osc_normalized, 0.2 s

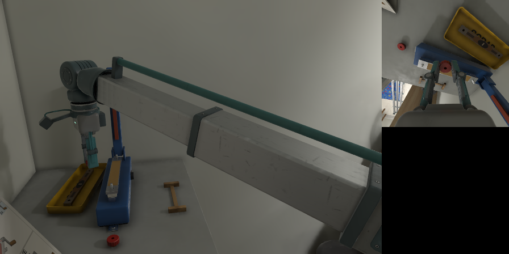R 705 -649 151, 0 1 -100, 41 -91 0, 26. Base. Camera 556 68 458, -17 -94 -30, -98 18 -1

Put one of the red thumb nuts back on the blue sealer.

[-0.108, -0.271, -0.014, -0.009, 0.001, 0.226, 0.69, 0.000, 0.000, 0.000]
